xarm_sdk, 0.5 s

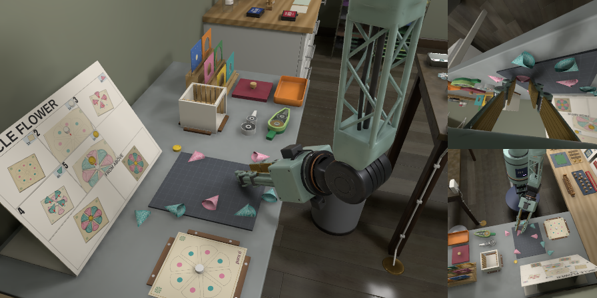R 783 -131 34, 66 -48 -58, 59 81 0, 38. Camera 656 559 666, 22 -75 -62, -96 -28 1
arm.set_servo_cartesian([783.0, -131.4, 33.6, -179.9, 54.2, 144.1])
arm.set_gripper_position(182)

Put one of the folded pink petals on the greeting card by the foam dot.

arm.set_servo_cartesian([782.8, -127.6, 49.3, -179.8, 54.1, 144.2])
arm.set_gripper_position(154)
